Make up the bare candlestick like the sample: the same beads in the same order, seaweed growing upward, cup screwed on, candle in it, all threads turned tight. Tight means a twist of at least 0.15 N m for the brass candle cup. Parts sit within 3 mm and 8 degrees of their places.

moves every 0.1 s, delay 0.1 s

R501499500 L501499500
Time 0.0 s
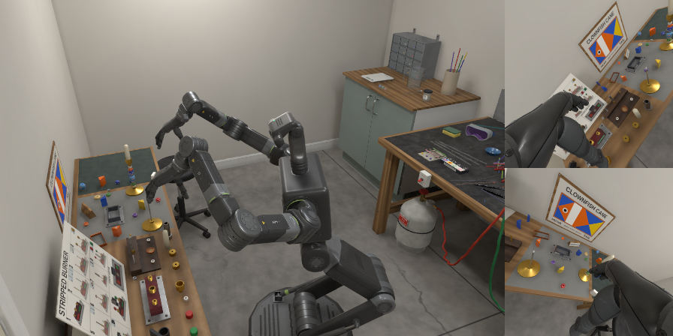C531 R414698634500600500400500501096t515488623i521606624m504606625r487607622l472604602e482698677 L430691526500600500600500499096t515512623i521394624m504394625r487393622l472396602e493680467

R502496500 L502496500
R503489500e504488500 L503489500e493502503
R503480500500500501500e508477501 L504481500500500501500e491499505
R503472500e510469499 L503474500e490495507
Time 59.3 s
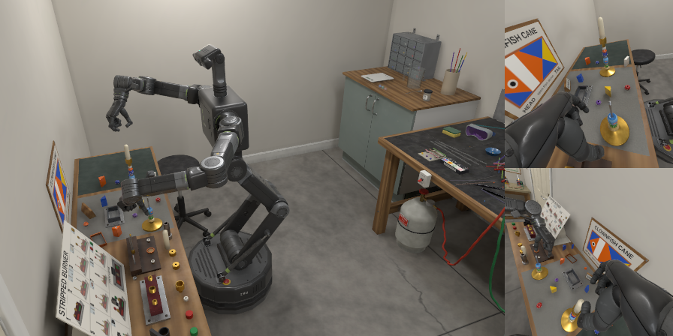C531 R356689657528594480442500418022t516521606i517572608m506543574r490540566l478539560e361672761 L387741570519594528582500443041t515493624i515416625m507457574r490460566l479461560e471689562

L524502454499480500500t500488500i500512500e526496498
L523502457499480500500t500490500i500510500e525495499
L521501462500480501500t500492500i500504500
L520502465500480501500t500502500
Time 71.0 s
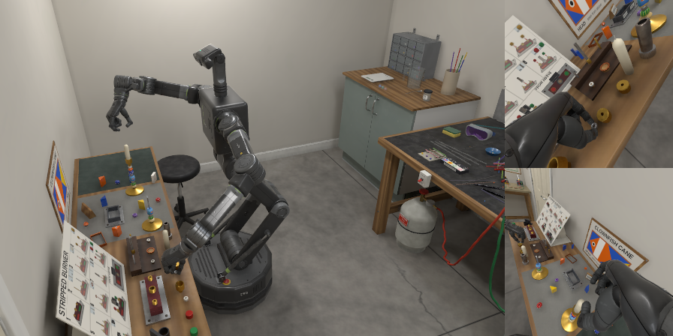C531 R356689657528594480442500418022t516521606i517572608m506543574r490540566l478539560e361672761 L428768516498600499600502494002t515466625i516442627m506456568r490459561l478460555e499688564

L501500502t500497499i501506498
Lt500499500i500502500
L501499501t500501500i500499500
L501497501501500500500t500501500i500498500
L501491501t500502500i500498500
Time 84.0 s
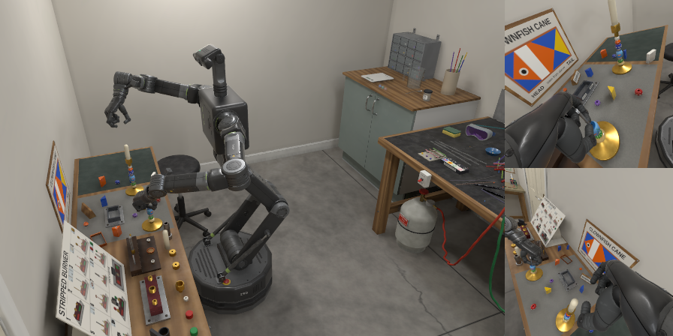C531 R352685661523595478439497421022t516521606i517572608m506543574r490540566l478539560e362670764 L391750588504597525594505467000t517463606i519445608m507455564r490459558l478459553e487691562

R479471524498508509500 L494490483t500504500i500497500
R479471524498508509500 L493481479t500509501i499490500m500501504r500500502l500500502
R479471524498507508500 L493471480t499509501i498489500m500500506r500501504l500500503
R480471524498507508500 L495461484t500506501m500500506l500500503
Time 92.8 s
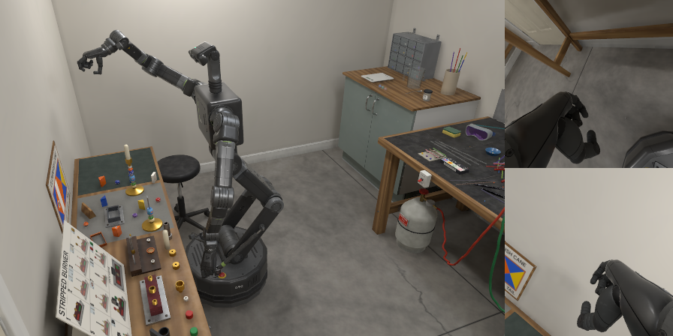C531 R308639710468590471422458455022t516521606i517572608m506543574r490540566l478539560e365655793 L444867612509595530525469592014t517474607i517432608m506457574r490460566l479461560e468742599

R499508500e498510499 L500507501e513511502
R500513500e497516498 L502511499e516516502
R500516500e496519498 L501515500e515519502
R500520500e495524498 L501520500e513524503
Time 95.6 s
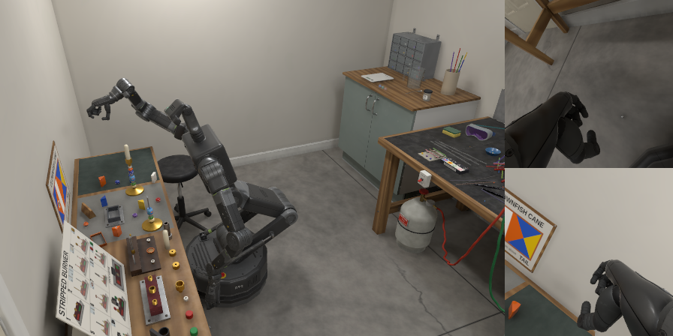C531 R306700709469591471421459455022t516521606i517572608m506543574r490540566l478539560e346721790 L446926613510595530524468592014t517474607i517432608m506457574r490460566l479461560e485805603

R501521500e489526495 L500521500e504524500
R502521501e488527494 L499521500e504525502
R503520501e488527494 L500522500e505525503
R503520501e488526494 L500522500e505525504
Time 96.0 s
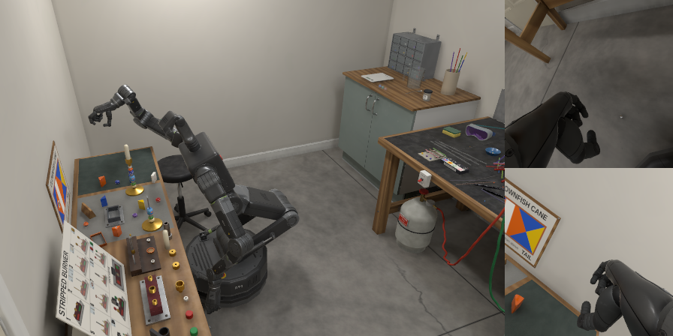C531 R306709709469591471421459455022t516521606i517572608m506543574r490540566l478539560e342732788 L446935613510595530524468592014t517474607i517432608m506457574r490460566l479461560e487815603

R503519501e489525493 L499520500e506524505
R503516501500500501500e489524492 L498518500499500501500e507523505
R503512501e489522490 L498515499e508521503
R503507501e491516491 L498510498e508516505
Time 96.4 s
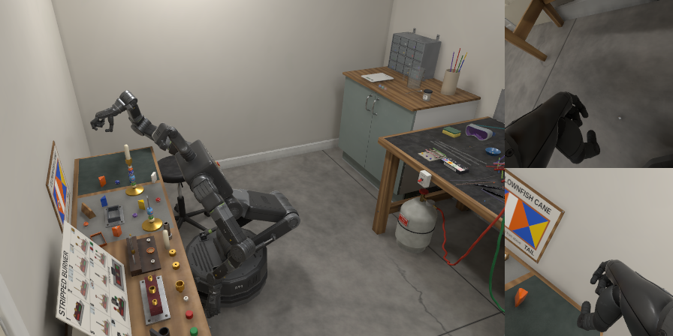C531 R307716709469590471421458455022t516521606i517572608m506543574r490540566l478539560e337742785 L445943613510595530524469592014t517474607i517432608m506457574r490460566l479461560e489824605

R504503502500500501500e495509495 L497505498500500501500e508510509
R505498502 Le506504511
R503498502 L500500501500500501500
hold
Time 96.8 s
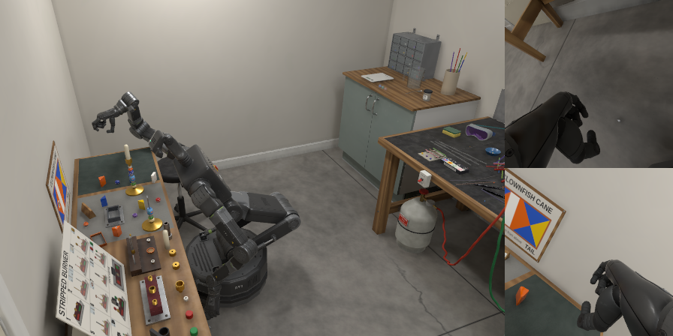C531 R308716710467590471422457455022t516521606i517572608m506543574r490540566l478539560e335745783 L444944612509595530525469592014t517474607i517432608m506457574r490460566l479461560e492828607

hold
hold
hold
R501500500 Lt500501502i499498503
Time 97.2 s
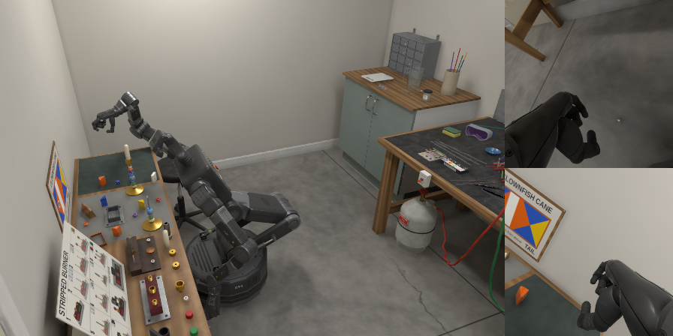C531 R308717710468590471422458455022t516521606i517572608m506543574r490540566l478539560e335745783 L444945612509595530525469592014t517474607i517432608m506457574r490460566l479461560e492828608

Lt501508510i498489512
Lt500522517i497475517
Lt499530514i499468511
Lt499528506i501479504
Lt498516500i501489498
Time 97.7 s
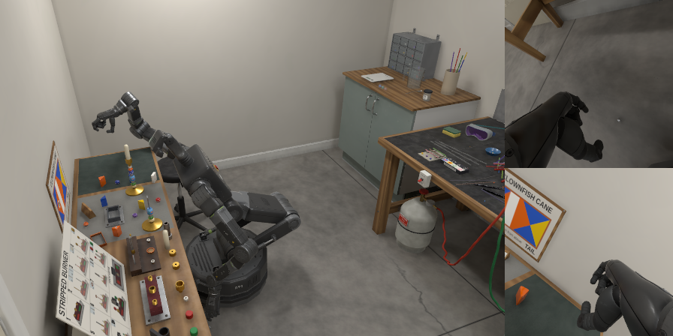C531 R308717710468590471422458455022t516521606i517572608m506543574r490540566l478539560e335745783 L444945612509595530525469592049t518495624i514405625m506457574r490460566l479461560e492829608

Lt498508498
hold
Li500499500
L500504500t500491501i500511502
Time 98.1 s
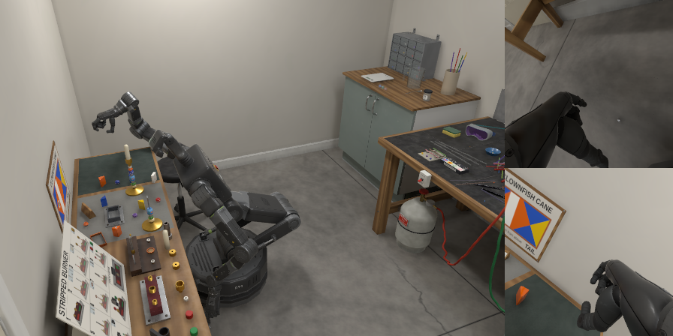C531 R308717710468590471422458455022t516521606i517572608m506543574r490540566l478539560e335745783 L444945612509595530525469592071t515512623i515395623m506457574r490460566l479461560e492829608

L499511502499501500500t500485502i500517502
L497520503499503500500t500484501i500515501
L496527505499504501500t500487500i500511500
L495531504499504501500t500489500i500511500
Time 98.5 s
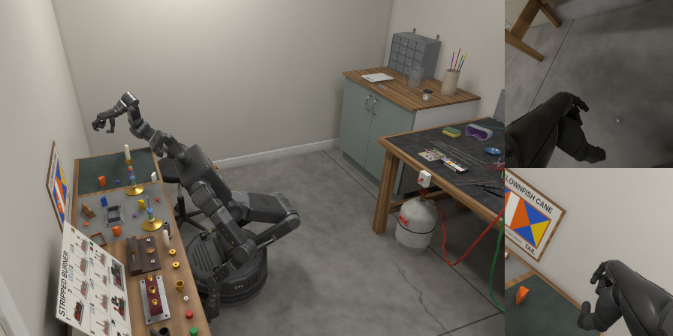C531 R308717710468590471422458455022t516521606i517572608m506543574r490540566l478539560e335745783 L443949613509595529526470592050t515499625i515410626m506457574r490460566l479461560e491832611

L496532505499504501500t500487500i500512500
L495532505499504500500t500488500i500511500e479522517
L495532505499504500500t500490500i500505500e476522517
L495529505498503501500t500493500i500506500e476520517
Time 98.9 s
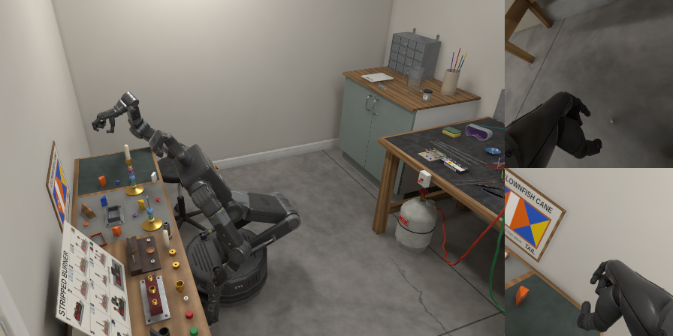C531 R308717710468590471422458455022t516521606i517572608m506543574r490540566l478539560e335745783 L442962615510596527532471590028t515483625i515424626m506457574r490460566l479461560e484840618

L497524504498503501500t500498500e479516516
L498516503t500501500i500502500e485511512
L499508501t500496499i500506499m500500499r500500499l500500499e492506507
Lt500499500i500502500m500500501r500500501l500501500
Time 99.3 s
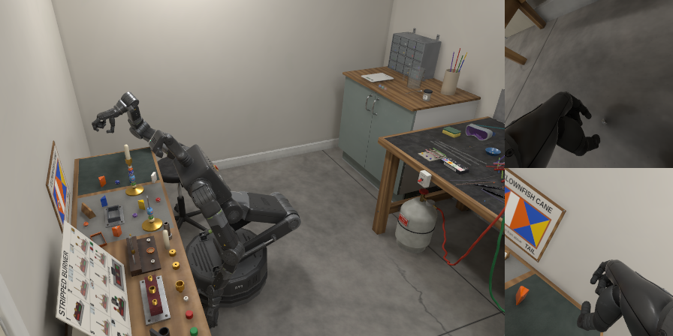C531 R308717710468590471422458455022t516521606i517572608m506543574r490540566l478539560e335745783 L440972616510596526536473589021t515478625i515429626m506457574r490460566l479461560e476847624

Lt500497499i500504499m500499500r500500499l500501500
Lt500500501i500499500m500499501r500500501l500500501
hold
L499499500t500501500 B499500500
L496499499 B497500500
L493499499r500500499 B494501500
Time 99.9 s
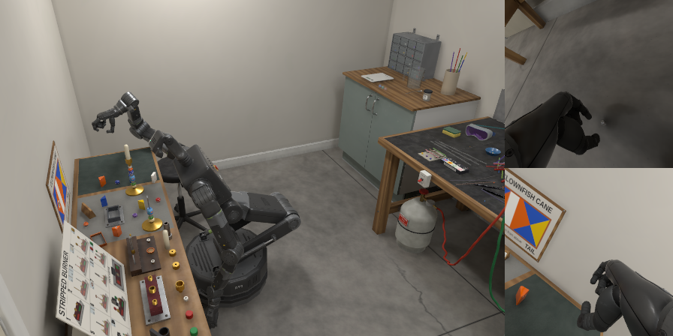C531 R308717710468590471422458455022t516521606i517572608m506543574r490540566l478539560e335745783 L440972616510596525536473589018t515476625i516430625m506456574r490460567l478461560e475847625

L491499498 B491502500
L489499498 B489502500
L486500497 B487502500
L485500497 B486502500
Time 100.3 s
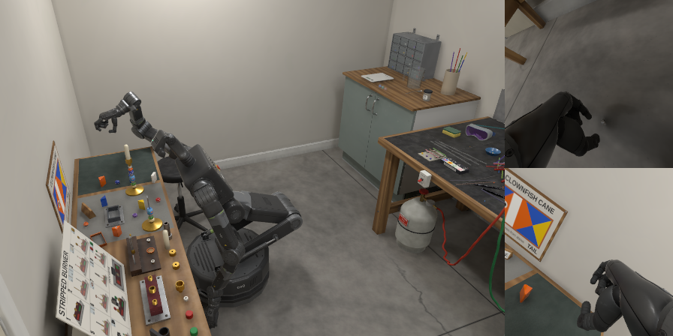C531 R312717710468590471422458455022t516521606i517572608m506543574r490540566l478539560e339745784 L440972616510596525536473589018t515477624i516430625m506456574r490460566l478461560e477848625

L485500497 B485503500
L484499497 B485503500
L484499497 B485503500
L485499497 B486502500
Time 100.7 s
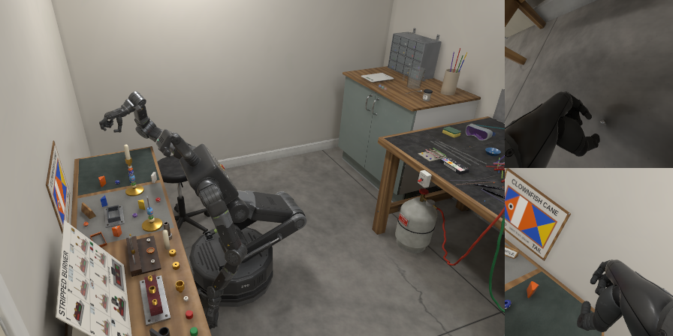C531 R318717712468590471422458455022t516521606i517572608m506543574r490540566l478539560e345745785 L440972616510596525536473589018t515477624i516430625m506456574r490460566l478461560e480849625

L486499497 B487502499
L489499498 B489502499
L490499498 B491502500
L493499498 B494501501
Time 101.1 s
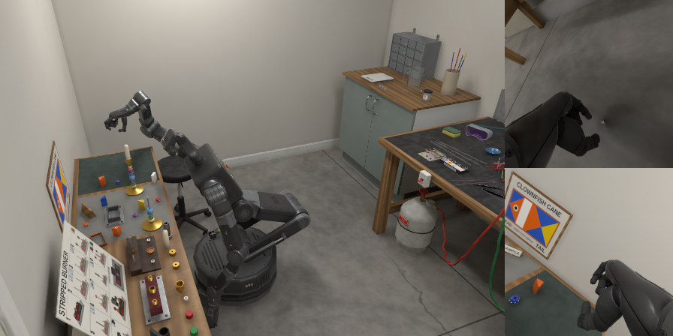C531 R324717713468590471421458455022t516521606i517572608m506543574r490540566l478539560e351745786 L440972616510596525536473589018t515477624i516430625m506456574r490460566l478461560e482850625

B497500500
hold
hold
hold
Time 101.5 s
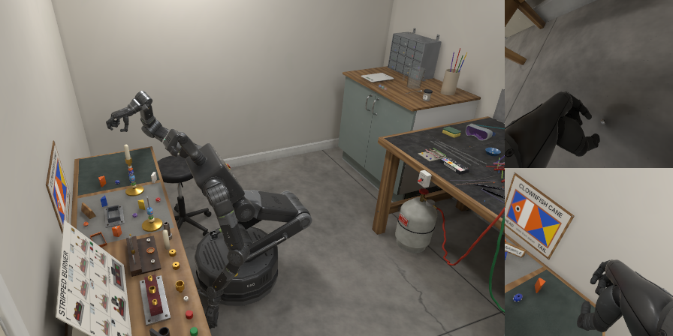C531 R325717713468590471421458455022t516521606i517572608m506543574r490540566l478539560e352746786 L440972616510596525536473589018t515477624i516430625m506456574r490460566l478461560e482850626

L500499500
hold
hold
L498501501496505504500t500499500
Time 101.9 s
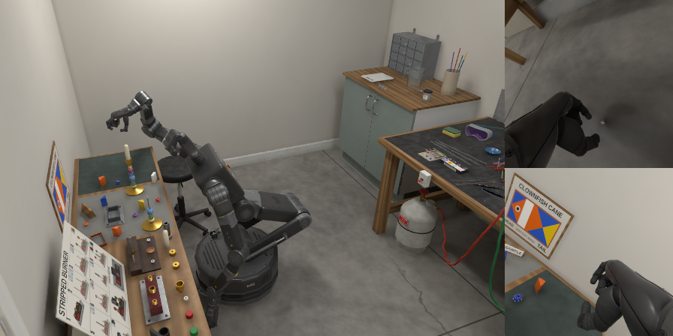C531 R325717713468590471421458455022t516521606i517572608m506543574r490540566l478539560e352745786 L440972616510596525536473589018t515477624i516430625m506456574r490460566l478461560e482850626

L496503503492510508500t500497500i500503500l500500499
L495505506490513510500t500494499i500506499m500500497r500500497l501500497
L495506506490513510500t500499500i500501500m501500500r500499500l501500500
L496507505492510508500t500502500m500500501r500500501
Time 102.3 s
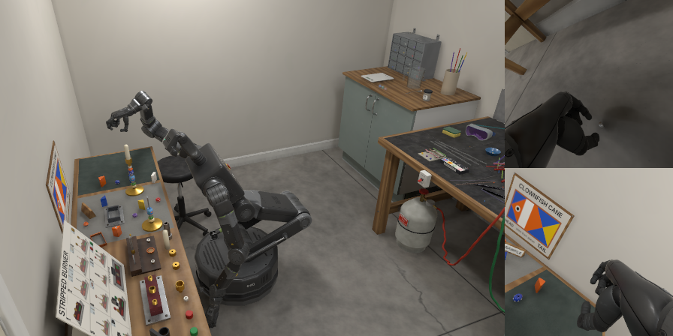C531 R325717713468590471421458455022t516521606i517572608m506543574r490540566l478539560e352745786 L438973617505599516547483587014t515474624i516433625m506456573r490460565l479461559e482852631

L497508505495507506500t500503501
L498508503497504504500i499499500
L499509501
L500509500
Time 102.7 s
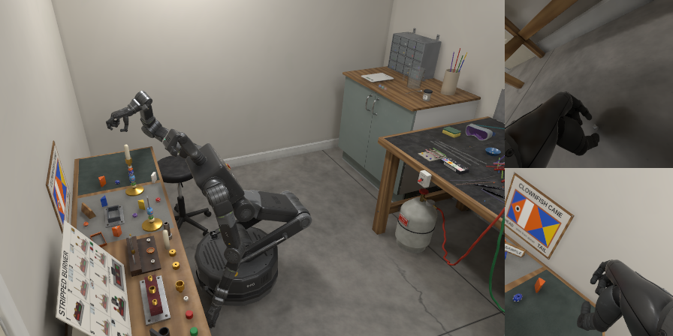C531 R325717713468590471421458455022t516521606i517572608m506543574r490540566l478539560e352745786 L437977618497600509557494582017t515476624i516432625m506456574r490460566l479461560e476854634

L500508500
hold
L499501499
hold
